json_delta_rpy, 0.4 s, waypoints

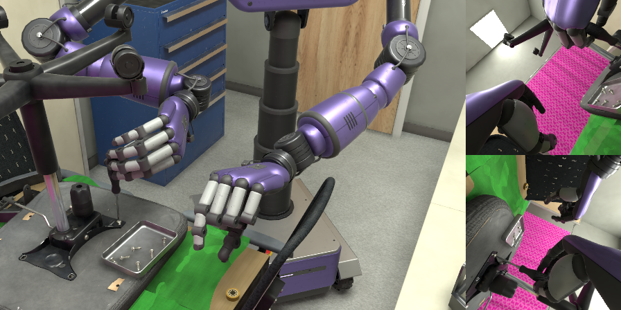R 536 -648 915, 19 -96 -21, 98 18 6, 26, tips 26 56 218, 37 107 219, 7 108 219, -21 102 213, -48 106 191. L 812 -475 846, 55 -51 -66, -27 64 -72, 45, tips 27 -33 218, 27 -132 220, 11 -76 130, -17 -70 116, -37 -68 104. Camera 1647 -705 1605, -81 26 -52, 29 96 2

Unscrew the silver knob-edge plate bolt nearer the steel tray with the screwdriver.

{"right": {"position": {"x": -0.3, "y": -0.8, "z": -3.4}, "rotation": {"roll": 0.0, "pitch": 0.0, "yaw": 0.1}, "grip": 0.06, "thumb": {"thumb_x": 3.0, "thumb_y": 28.0, "thumb_z": -8.2}, "index": {"index_x": -1.7, "index_y": -17.0, "index_z": -5.4}, "middle": {"middle_x": 0.4, "middle_y": -9.2, "middle_z": -3.5}}, "left": {"position": {"x": -0.1, "y": 0.2, "z": -0.1}, "thumb": {"thumb_x": 0.0, "thumb_y": 0.1, "thumb_z": 0.0}, "index": {"index_x": -0.2, "index_y": 0.5, "index_z": 0.0}, "middle": {"middle_x": 0.0, "middle_y": -0.1, "middle_z": -0.4}, "ring": {"ring_x": -0.2, "ring_y": -0.8, "ring_z": -0.4}, "little": {"little_x": 0.3, "little_y": -0.5, "little_z": -0.4}}}
